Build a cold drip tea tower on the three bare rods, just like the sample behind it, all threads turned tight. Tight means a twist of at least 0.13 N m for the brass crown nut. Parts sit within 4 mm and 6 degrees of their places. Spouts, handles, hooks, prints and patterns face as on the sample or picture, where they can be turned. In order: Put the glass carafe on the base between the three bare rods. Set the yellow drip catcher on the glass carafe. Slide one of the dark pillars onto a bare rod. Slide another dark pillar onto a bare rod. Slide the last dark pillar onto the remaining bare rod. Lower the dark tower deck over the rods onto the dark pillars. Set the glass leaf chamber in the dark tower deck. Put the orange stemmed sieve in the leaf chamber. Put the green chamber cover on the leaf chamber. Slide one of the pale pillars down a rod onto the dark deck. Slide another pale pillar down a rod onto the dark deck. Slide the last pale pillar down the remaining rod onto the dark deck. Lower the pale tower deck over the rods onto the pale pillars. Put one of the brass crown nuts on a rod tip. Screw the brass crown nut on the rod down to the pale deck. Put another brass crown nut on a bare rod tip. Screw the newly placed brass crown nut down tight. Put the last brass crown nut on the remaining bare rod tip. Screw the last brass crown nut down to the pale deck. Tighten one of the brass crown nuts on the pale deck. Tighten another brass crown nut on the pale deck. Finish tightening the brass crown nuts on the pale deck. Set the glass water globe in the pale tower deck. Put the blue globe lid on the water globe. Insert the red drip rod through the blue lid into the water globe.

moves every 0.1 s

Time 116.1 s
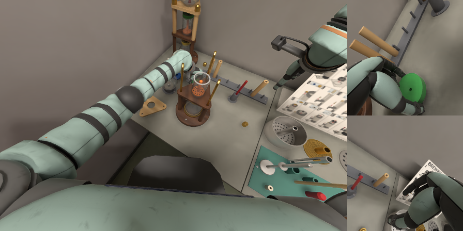C565 R581568313500600499580501560029t513510604i513568605m505537562e616500253 L528629367500600501411500455037t513496605i513429605m505463562e460577302 E504555

Lt501486500i501514499m500500497
L499494498t501484499i501516498
L499486498t501482499i501517498m500500497
L498475498m500500497
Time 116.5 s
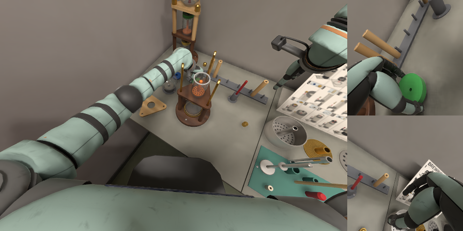C565 R581568313500600499580501560029t513510604i513568605m505537562e616500253 L528625367500600500411500455035t513494605i512431605m505463559e459576302 E504555

L498465498
L497457496i502516498m500500497
L496450494
L494447490
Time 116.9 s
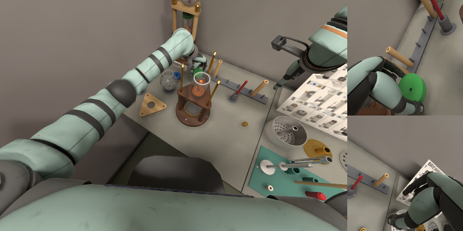C565 R581568313500600499580501560029t513510604i513568605m505537562e616500253 L527608366500600501411500455035t513494605i513431605m505463556e455573305 E504555

L493447486m500500498
L490448481
L487451476e482486508
L486454473m500499498
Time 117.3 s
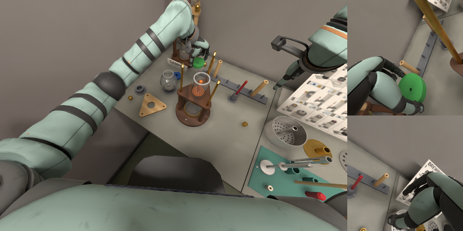C565 R581568313500600499580501560029t513510604i513568605m505537562e616500253 L523584357500600501411501455035t513494605i513431605m505463554e447569309 E504555

L484456470
L484456469
L486455470
L490455469
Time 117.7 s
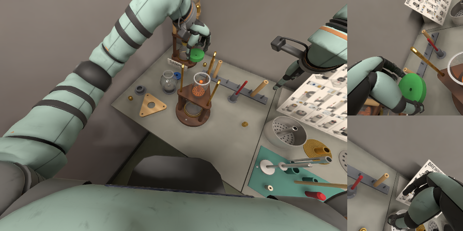C565 R581568313500600499580501560029t513510604i513568605m505537562e617500254 L517565344500600502411501455035t513494605i513431605m505462553e438561312 E504555

L496456467
L502467463
L508484459e503486503
L510502463e505501501
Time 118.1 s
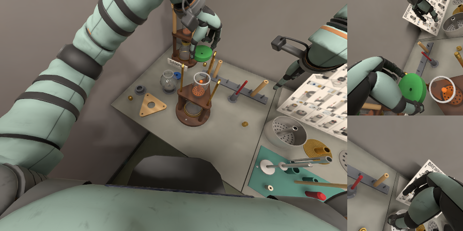C565 R581568313500600499580501560029t513510604i513568605m505537562e617500254 L518554330500600501411501455035t513494605i513431605m505462553e436551314 E504555

L508521474e503516498
L504527485499500500500e501522496
L501523493
L500514497
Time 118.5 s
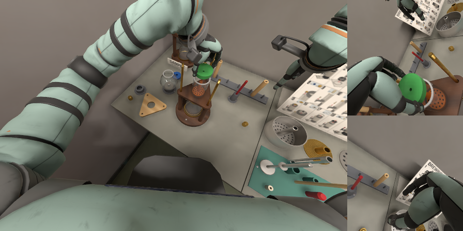C565 R581568313500600499580501560029t513510604i513568605m505537562e617500253 L521565322500600501411500455035t513494605i513431605m505462553e437558312 E504555

L499505498
L499500499
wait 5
L499499499
hold
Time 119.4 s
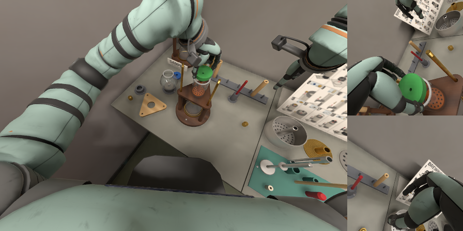C565 R581568313500600499580501560029t513510604i513568606m505537562e617500253 L521566322500600500411500455035t513494605i513431605m505462553e437559312 E504555

hold
hold
L499501499
L499503499
L499504499
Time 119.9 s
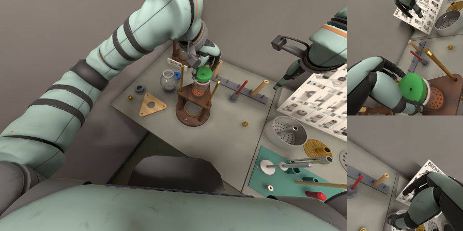C565 R581568313500600499580501560029t513510604i513568605m505537562e617500253 L521567322500600500411500455035t513494605i513431605m505462553e437560312 E504555

L499505499
L499505499
L499504499
hold
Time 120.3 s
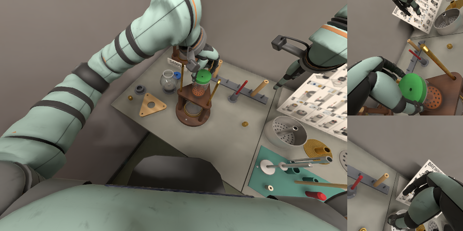C565 R581568313500600499580501560029t513510604i513568606m505537562e617500253 L521570322500600500411500455035t513494605i513431605m505462553e436563311 E504555

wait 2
Rt500499500i500501500m500500501
Rt500495501i501506501m499500510
Rt500488501i504514501m499511529
Rt500483499i505517499m499537540
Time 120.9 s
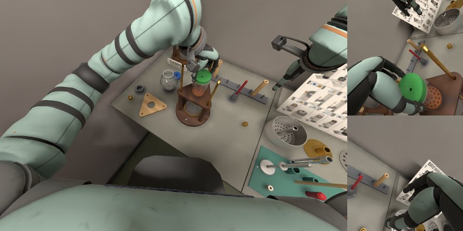C565 R581568313500600499580501560043t513503605i515579607m504539581e617500253 L521570322500600500411500455035t513494605i513431605m505462553e436563311 E504555

Rt500484498i505514498m501549533
Ri504507498m501542516
Rm501524503
Rm500510499
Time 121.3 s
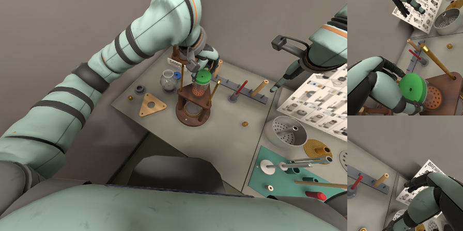C565 R581568313500600499580501560080t513490603i520587605m505587606e617500253 L521570322500600500411500455035t513494605i513431605m505462553e436563311 E504555

hold
hold
R503503505t500510501i500495500m500495500 Lt501491500i501508500
R508508512500499500500t500515501i500489500m500489500 Lt500501500i500501500
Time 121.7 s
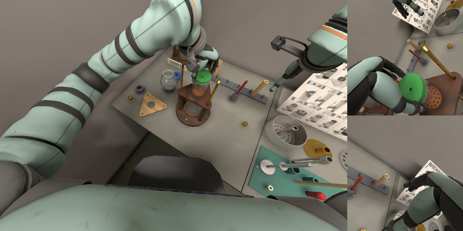C565 R582569315500600499580501560078t513494604i520584606m505587605e617501254 L521570322500600500411500455036t513494605i513430606m505462553e436563311 E504555

R514515520t500515501m500488500 Li500499500
R519521526501498500500t500512500i500494499m500488500e503514512 Lt500502500i500499500
R523524530501497500500t500512500i500493499m500488500e503517514 Lt500502500i500498500
R524525532501497500500t500511500i500489500m500488500 L499497500t500502500i500497500
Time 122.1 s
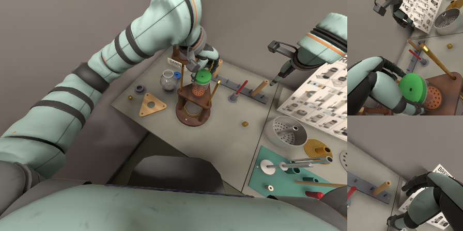C565 R591579327499600499578501563049t513510605i520573605m505572605e617506259 L521570322500600500411500455039t513497605i513428606m505462553e436563311 E504555

R525525533501497500500t500505500i500489500m500489500 L499491499t500507500i500491500m500501504
R525524533501497500500t500504500i500495500m500495500 L498483499t500505500m500502506
R523522531501497500500t500499500i500498500 L498475500t500503500m500501507
R519520526t500510498i500495499m500496499 L497470502499500500500m500500505e503480504
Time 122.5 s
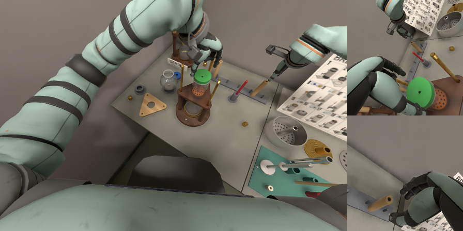C565 R601589340499600498575502566037t513514605i520565605m505564605e616511266 L521563323500600501411500455048t513502605i513420606m505464558e437557312 E504555

R512517516502499499500t500501500i500497500m500498500 L491467511496501499500m500500504e499483503
R505513507502499500500t500508499i500495500m500495499 L483470521494503497500
R501506502501499500500t500498500i500500501m501500500 L476487528492505495500m500500502
R499500500t500498500m500501500 L471507532490506495500
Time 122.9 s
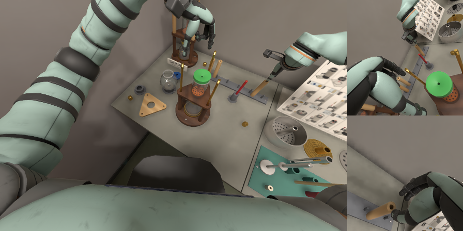C565 R604596345499600500574501567029t513519604i520561606m505561605e615515270 L513554333505599489408500460048t513502605i513420606m505464562e433552313 E504555

Ri500501500 L469525529490506495500
L470537524491505496500e488533490
L470540522492505497500e491531490
L469538521493504498500e491524491
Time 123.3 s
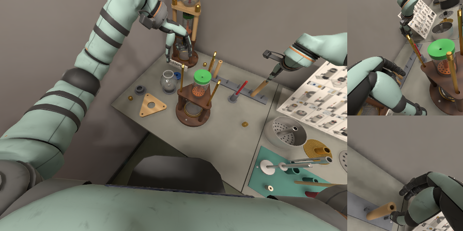C565 R604596345499600500574501567032t513517604i520562606m505562605e616515270 L500570344509596475405500468048t513502605i513420606m505463562e427565309 E504555

L470537520494503498500
L473534518495502499500
L480526513497501500500
L488517508498501500500
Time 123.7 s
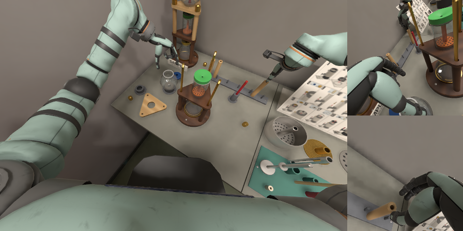C565 R604596345499600500574501567033t513517604i520562606m505562605e616515270 L490583351510594468404500471048t513502605i513420606m505463562e424572306 E504555

L494508503499500500500
hold
hold
hold
hold
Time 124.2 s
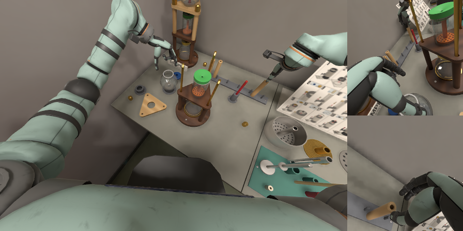C565 R604596345499600500574501567033t513517604i520562606m505562605e616515270 L489585352510594467404500471048t513502605i513420606m505463562e424573306 E504555

hold
hold
R499498499
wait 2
R499505499
R499512500500501499500
R499515500
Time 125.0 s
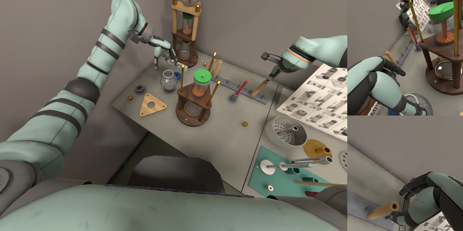C565 R604599346500600500575500567033t513517604i520562606m505562605e615516272 L489585352510594467404500471048t513502605i513420606m505463562e424573306 E504555

R499515499
R499512499
R499508498
R499503498
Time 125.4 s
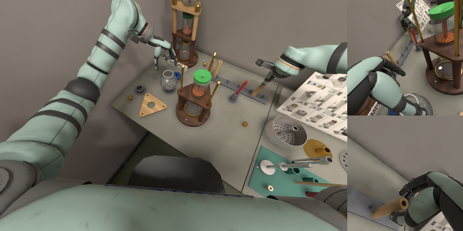C565 R604605346500600500575500566033t513517604i520562606m505562605e615519274 L489585352510594467404500471048t513502605i513420606m505463562e424573306 E504555

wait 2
Rt500502500i500497500m500498500
R500498499t500505500i500494500m500496500
Rm500496500
R500498499i500494499m500496500
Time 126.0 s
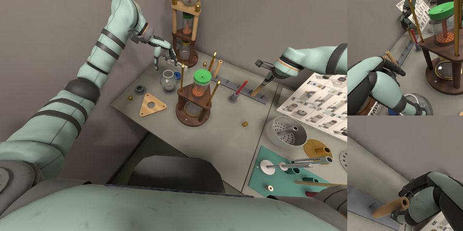C565 R604606346500600500575500566027t513519604i520558606m505560605e615519274 L489585352510594467404500471048t513502605i513420606m505463562e424573306 E504555

Rt500503500i500494499m500496500
Rt500503500i500495500m500496500
Rt500503500m500496500
Rt500501500m500496500
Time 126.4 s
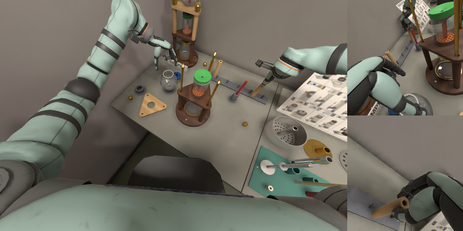C565 R604606346500600500575500566018t513523604i520552605m505555605e615519274 L489585352510594467404500471048t513502605i513420606m505463562e424573306 E504555

Rt500498500i500501500m500496500
Rm500496500
Rt500499500m500496500
Rm500495500
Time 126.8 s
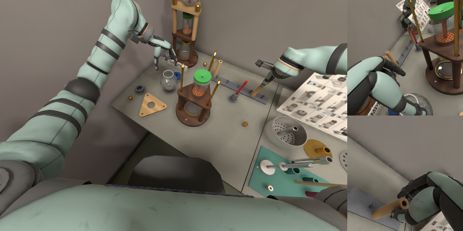C565 R604606346500600500575500566018t513521604i520553605m505551605e615519274 L489585352510594467404500471048t513502605i513420606m505463562e424573306 E504555

Rt500502500i500499500m501500500
Rt500507499i500497499m500499499
Rt500509498i500496499
Rm500497498
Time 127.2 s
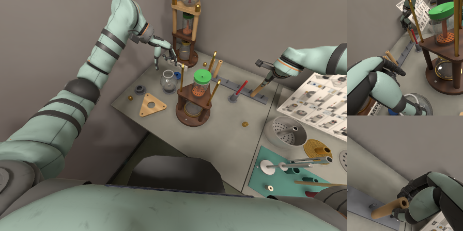C565 R604606346500600500575500566016t513522604i520552605m505550605e615519274 L489585352510594467404500471048t513502605i513420606m505463562e424573306 E504555

R499497499t500507498i499496499m500495498
R499491499t501508499i499495499m500494498
R499483499t501509498
R499478499
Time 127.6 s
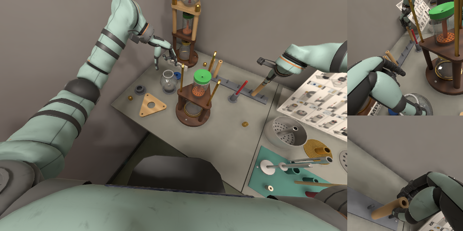C565 R604603346500600500575500566014t513523604i520551605m505550605e615518273 L489585352510594467404500471048t513502605i513420606m505463562e424573306 E504555

R498475498
R493469498
R485463498
R477459497500500500500
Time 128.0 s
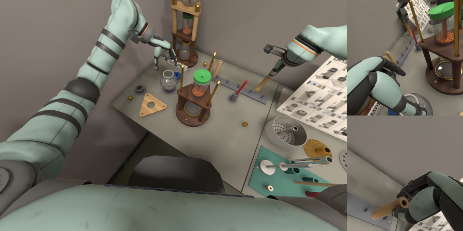C565 R601589345500600500575500566014t513523604i520551605m505550605e615512269 L489585352510594467404500471048t513502605i513420606m505463562e424573306 E504555

R469458496t500511497i499495498m499494497
R465458495t500513497i499494498m499493497
R463459495t500514496e484478505
R462461494m500493497e481477506
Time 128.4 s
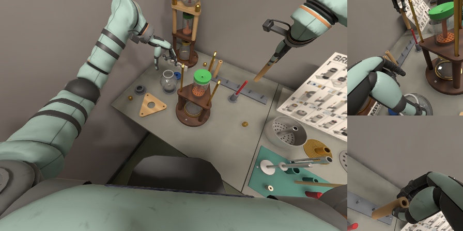C565 R589574344500600500575500567014t513524604i520550605m505549605e610503269 L489585352510594467404500471048t513502605i513420606m505463562e424573306 E504555

R461462494500500500500
R461463493i499494498
R460463492
R460465492t500511497i499495498m500494497
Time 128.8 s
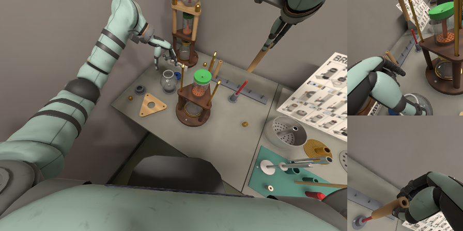C565 R570555341500600501575499567013t513524604i520550605m505550605e602494271 L489585352510594467404500471048t513502605i513420606m505463562e424573306 E504555

R459465493t501513496i499494498m500493497
R458466494t500511497i499495498m500494497
R457468494t500509498i499496499m500495498
R456470494
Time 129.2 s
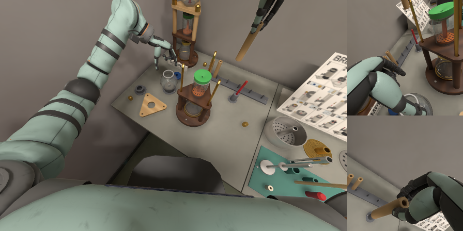C565 R551541338500600500575500567014t513523604i520550605m505550605e589485273 L489585352510594467404500471048t513502605i513420606m505463562e424573306 E504555

R456472494
R461476495t501511497
R468483496t501512496i499495498m499494497
R479493497t501514496i499494498m499493497
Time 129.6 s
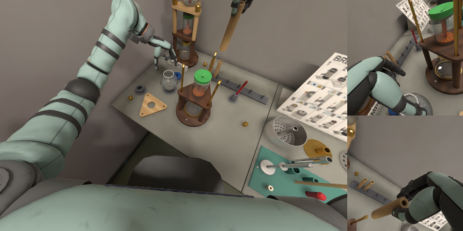C565 R534531336500600500575500567014t513523604i520551605m505550605e576480275 L489585352510594467404500471048t513502605i513420606m505463562e425573306 E504555

R489501498t500512497i499495498m499494497
R496502499t500509498i499496499m500495498
hold
hold
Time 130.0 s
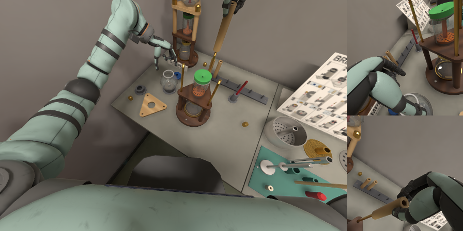C565 R530532336500600500575500567014t513523604i520551605m505550605e573480276 L489585352510594467404500471048t513502605i513420606m505463562e424573306 E504555

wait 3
R501499499
hold
R501499499
hold
hold
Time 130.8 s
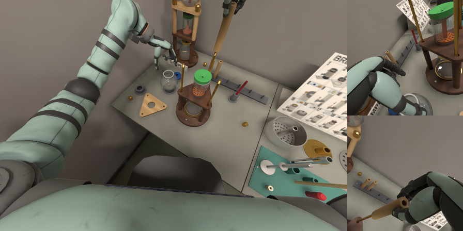C565 R531532336500600500575500567014t513523604i520551605m505550605e573480276 L489585352510594467404500471048t513502605i513420606m505463562e424573306 E504555

R501501498501500500500
R501504499502500500500
R501505499
R501504499
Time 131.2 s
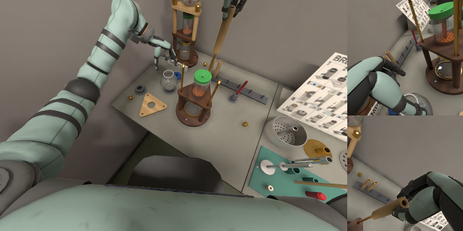C565 R531533336500600502575499567014t513523604i520551605m505550605e574480276 L489585352510594467404500471048t513502605i513420606m505463562e424573306 E504555

hold
hold
hold
R500504498
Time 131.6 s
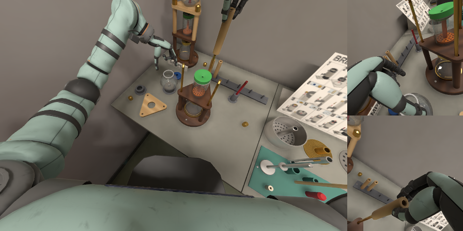C565 R531535336500600502575499567014t513523604i520551605m505550605e574481276 L489585352510594467404500471048t513502605i513420606m505463562e424573306 E504555

R499511498
R500520499
R500528500
R500533499
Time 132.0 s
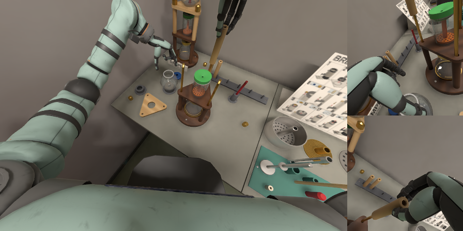C565 R531546337500600502575499567014t513523604i520551605m505550605e575484280 L489585352510594467404500471048t513502605i513420606m505463562e424573306 E504555

R501537498
R501537499
R500534499
R500525499
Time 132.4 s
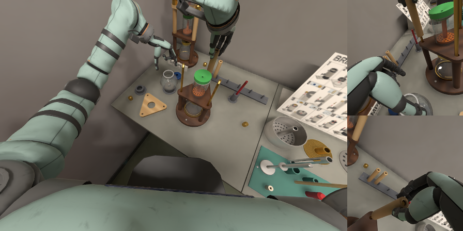C565 R531562336500600502575499567014t513523604i520551605m505550605e575491286 L489585352510594467404500471048t513502605i513420606m505463562e424573306 E504555

R500517498
R500511498
R500506498
R500502499
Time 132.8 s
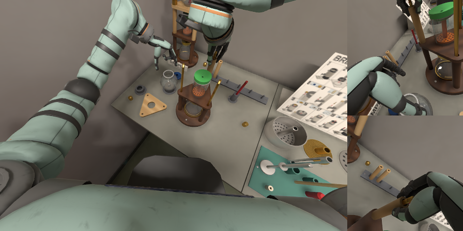C565 R531567336500600502575499567014t513523604i520551605m505550605e575493288 L489585352510594467404500471048t513502605i513420606m505463562e424573306 E504555

hold
hold
Rt499508498i500497499m500496498
Rt500503500i500499500m500499500
Rt500499500i500501500m500501500
